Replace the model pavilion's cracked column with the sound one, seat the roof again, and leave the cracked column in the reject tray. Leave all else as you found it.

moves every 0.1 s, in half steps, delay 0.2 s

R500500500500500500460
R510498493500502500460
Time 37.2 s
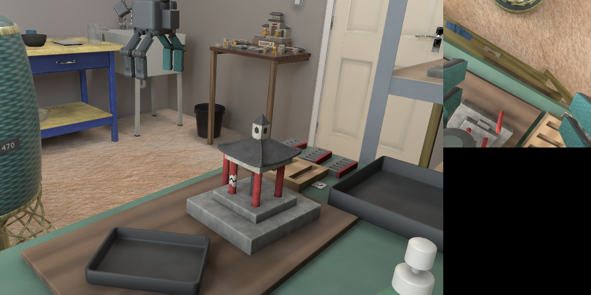C521 R469540456500600500548500587112e377446386

R527496479500506500460
R546494460500510500461
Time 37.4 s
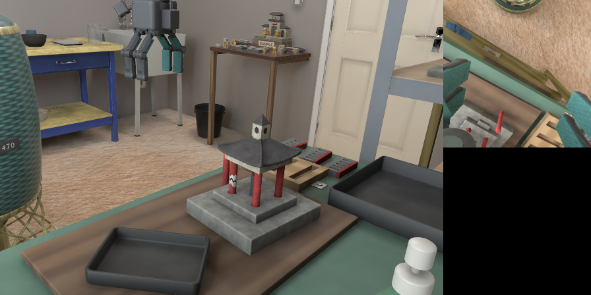C521 R470539455500600500549500587087e377446386

R566492443500514500500e525518488
R577490431500514500500e532522483
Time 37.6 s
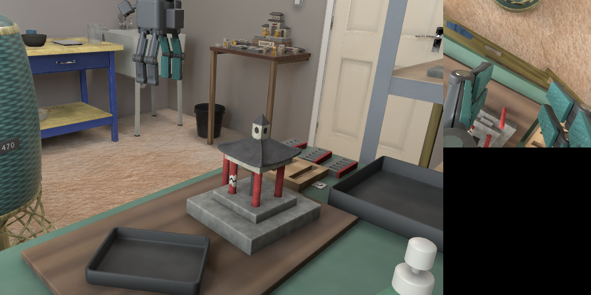C521 R474539451500600500552500585055e379447386

R582488429500514500500e536524486
R580488430498514501500e537524492
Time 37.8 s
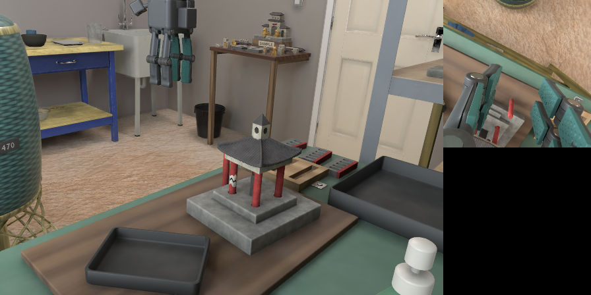C521 R482538444500600501556500583048e383450384

R580488430497514499500e538524494
R582488429499514498500e539526496
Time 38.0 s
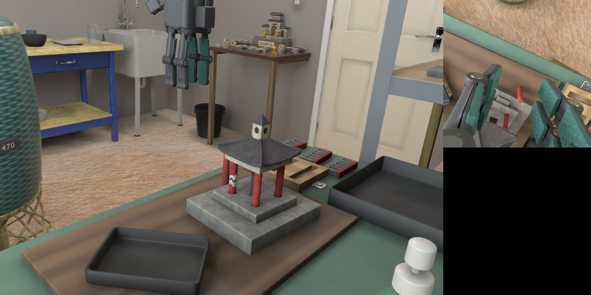C521 R491536436499600501561500579048e387452383

R582490427499514498500e543528497
R582490429499514498500e546532500
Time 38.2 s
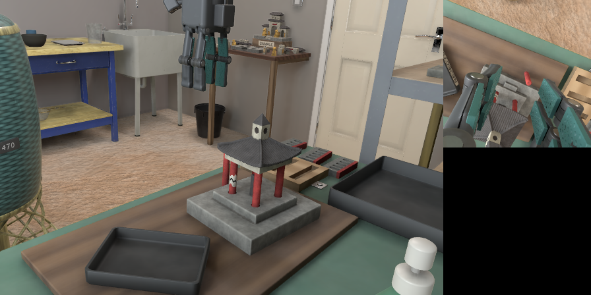C521 R500535428499600500565500576048e391455382

R581490432497514499500e549534503
R571500439497512499500
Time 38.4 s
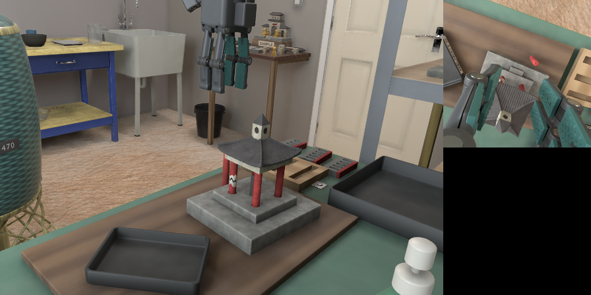C521 R509534420500600501569500573048e396459382

R556514452499512498500
R533522471499508498500
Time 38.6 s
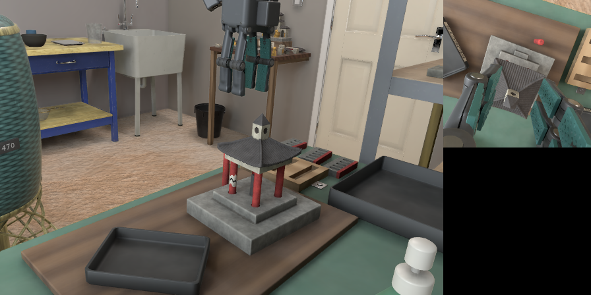C521 R517534414499600500572500569048e401463382

R513520489
R500512500
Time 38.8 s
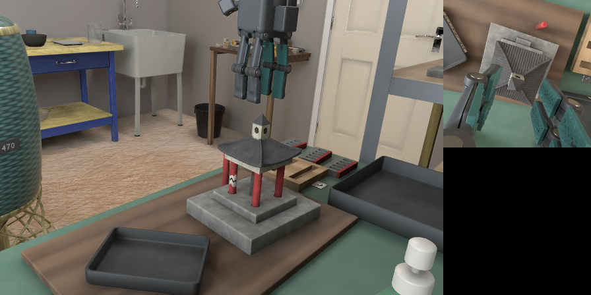C521 R521536410500600500574500567048e404465382

R499504503
hold
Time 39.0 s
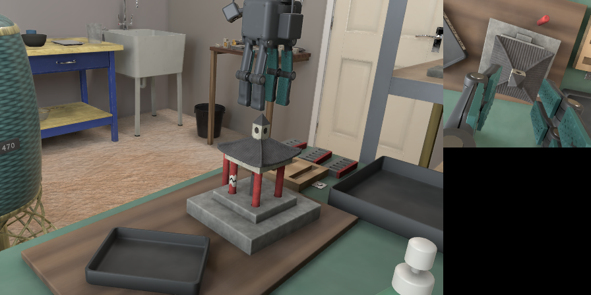C521 R521538410500600500574500567048e405465382

R500500500
hold
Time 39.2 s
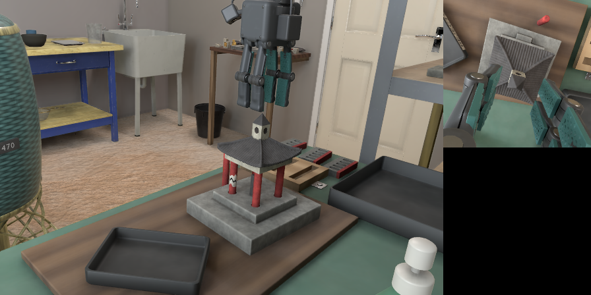C521 R521538410500600500574500567048e405465382

R498512501
R500534500
R500546500e509512489
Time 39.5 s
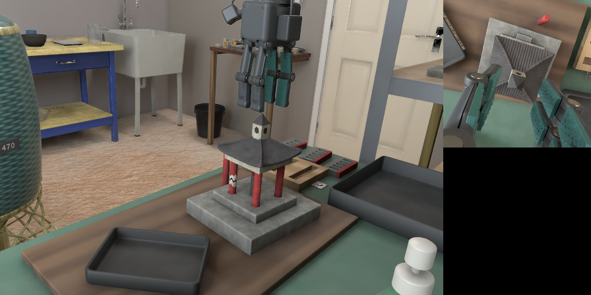C521 R521538410500600500574500567048e405465382

R500546500e509514489
R498536501e508510493
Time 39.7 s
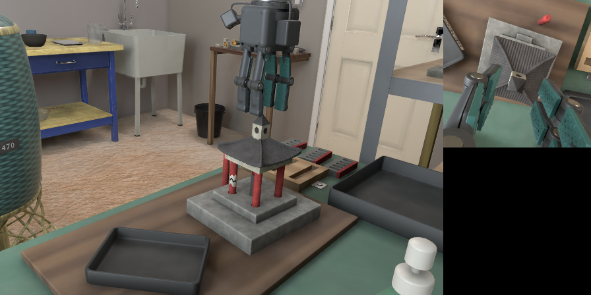C521 R521543410500600500574500567048e406467381

R499524503
R501512502
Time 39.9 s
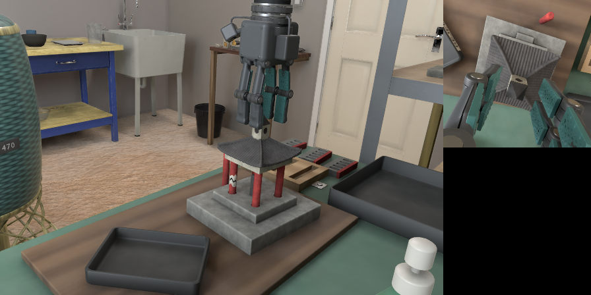C521 R521548410500600500575500567048e406468380

hold
hold
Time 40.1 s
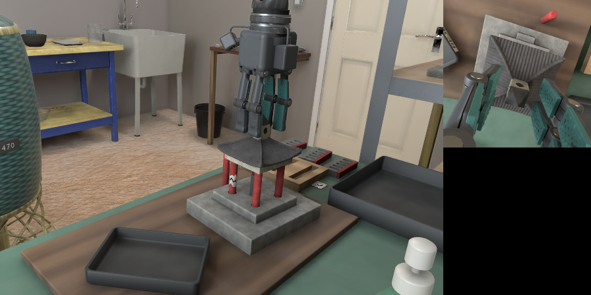C521 R521550410500600500574500567048e407468380

R500498500500500500460
R501498502500500500460
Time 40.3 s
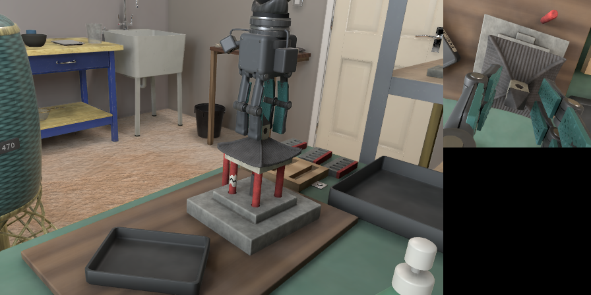C521 R521550410500600500574500567048e407468380

R501500502500500500460
hold
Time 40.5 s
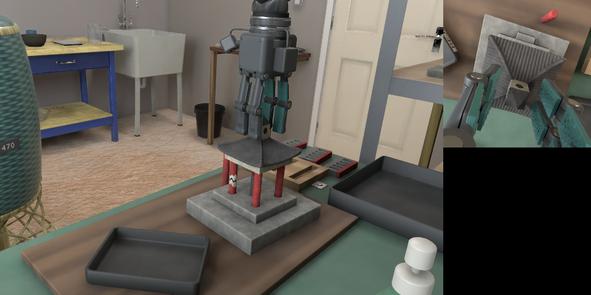C521 R521550410500600500574500567048e407468380

R498500501500500500460
R498500501500500500475
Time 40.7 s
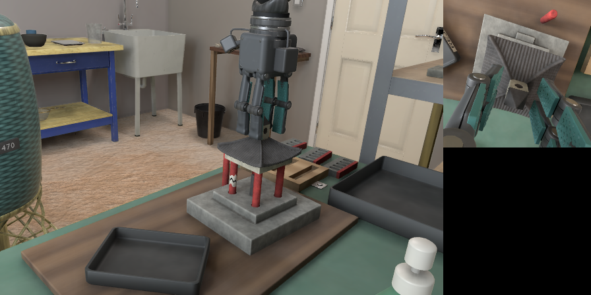C521 R521550410500600500574500567036e407468380

hold
R500500500
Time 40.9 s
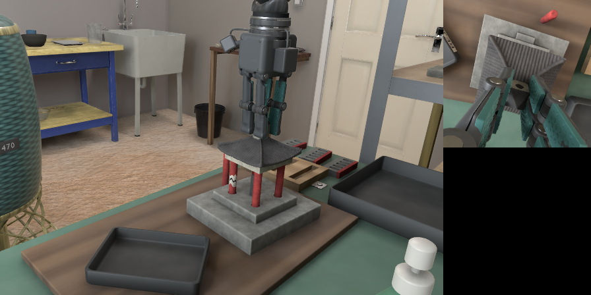C521 R521550410500600500574500567021e407468380

hold
hold
R500494500
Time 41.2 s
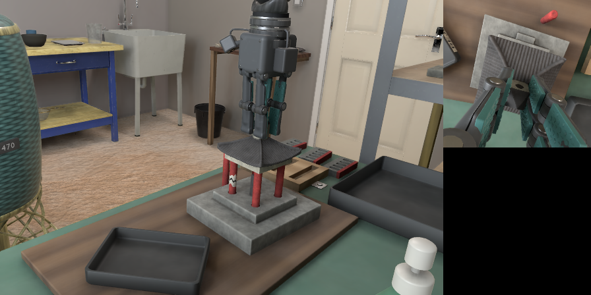C521 R521550410500600500574500567021e407468380

R500486500
R500476500
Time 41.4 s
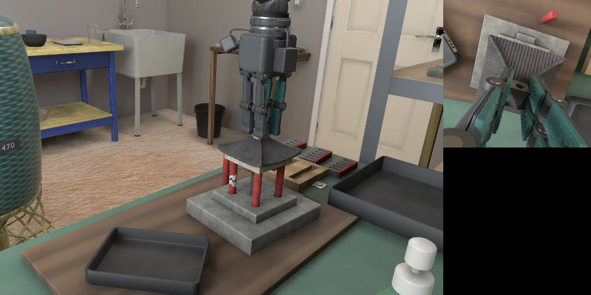C521 R521550410500600500574500567021e407468380

R497470505
R495464525
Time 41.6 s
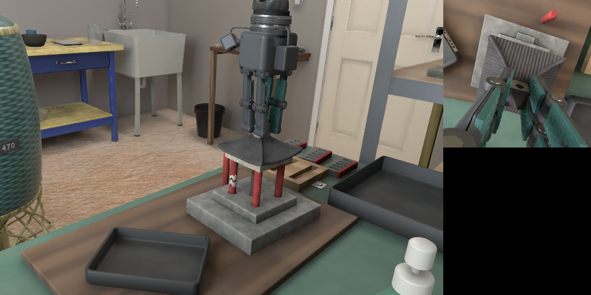C521 R521548410500600500574500567021e406467381

R495464548e499486523
R491474576e503486535
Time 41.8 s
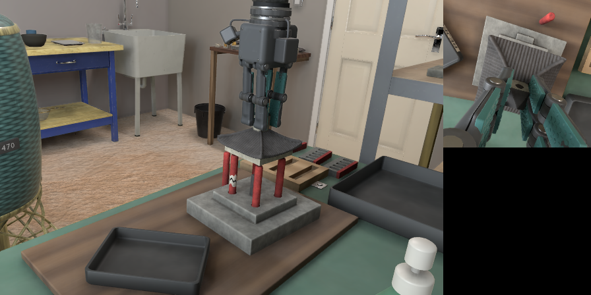C521 R520546410500600500575500567021e406467381

R488488594e506484544
R485494604e506482551
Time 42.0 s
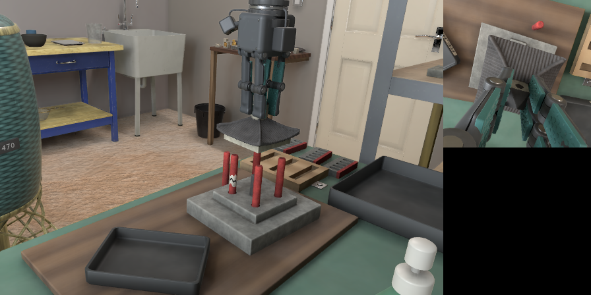C521 R520542419500600500575500567021e406465385

R485498604e508484552
R485510602e510490551
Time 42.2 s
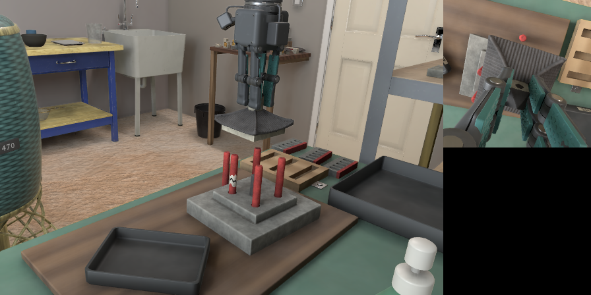C521 R518541430500600500574500567021e406463391

R487524597e514496550
R489550581e519504540
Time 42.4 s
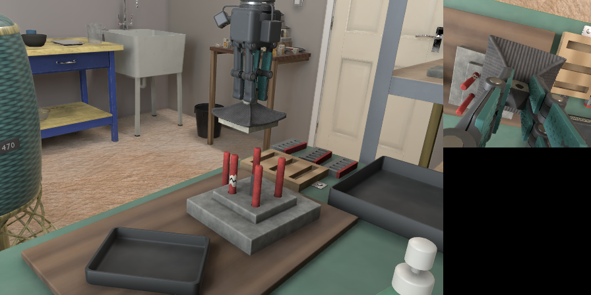C521 R517542441500600500574500567021e407461397

R492572561e526512527
R496590533e527520512
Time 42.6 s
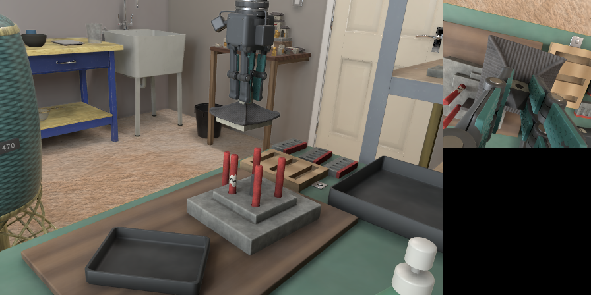C521 R515547451500600500574500567021e409462401

R497598511e528526503
R498592501e527526498
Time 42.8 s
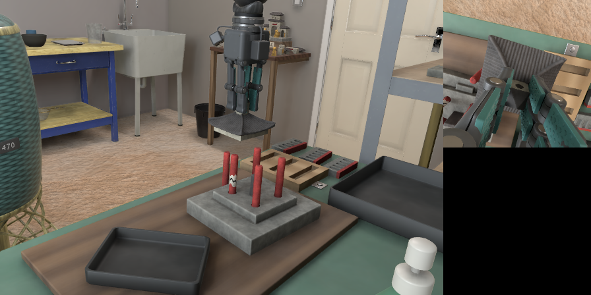C521 R515557455500600500574500567021e412464403

R497578499e525524498
R498556501e519518500
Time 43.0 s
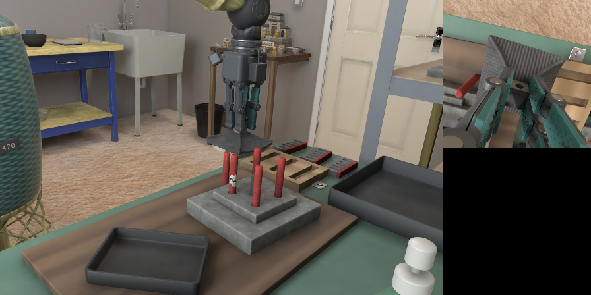C521 R515568455500600500574500567021e415467403

R498536501
R499518498
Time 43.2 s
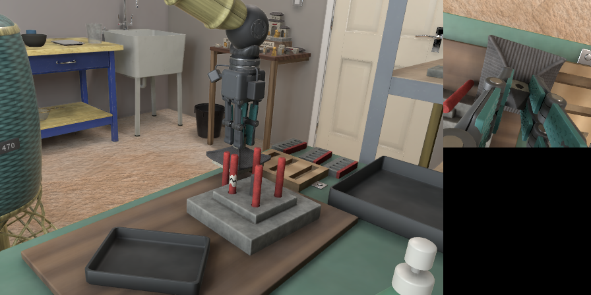C521 R515575455500600500574500567021e417469403

R499510498
hold
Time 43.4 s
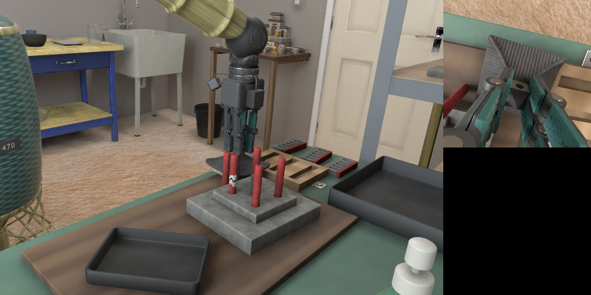C521 R515577455500600500574500567021e418470403

hold
R500502500500500500515
